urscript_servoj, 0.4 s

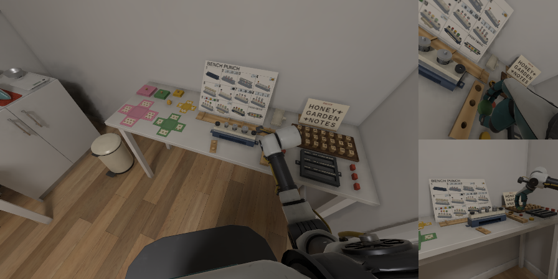R joints 10 19 95 -4 -73 38, 489 -404 885, 2 -1 -100, 81 -58 3, 30, tips 15 23 124, 24 67 125, 6 68 125, -10 43 56, -22 42 51. Torso joints 419. Base. Camera 70 -17 1517, 63 -11 -77, -17 -99 0
servoj([0.1752, 0.3376, 1.6521, -0.0613, -1.2716, 0.6580])
rq_move(176)
set_thumb([0.015, 0.023, 0.124])
set_index([0.024, 0.067, 0.125])
set_middle([0.006, 0.068, 0.125])
set_ring([-0.010, 0.043, 0.056])
set_little([-0.022, 0.042, 0.051])
set_torso([0.419])
set_base([0.000, 0.000, 0.0000])

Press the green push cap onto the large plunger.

servoj([0.4412, 0.1440, 1.4635, -0.2014, -1.3153, 0.5288])
rq_move(215)
set_thumb([0.017, 0.043, 0.119])
set_index([0.023, 0.056, 0.123])
set_middle([0.006, 0.059, 0.122])
set_ring([-0.010, 0.043, 0.055])
set_little([-0.021, 0.042, 0.051])
set_base([0.000, 0.000, 0.0001])
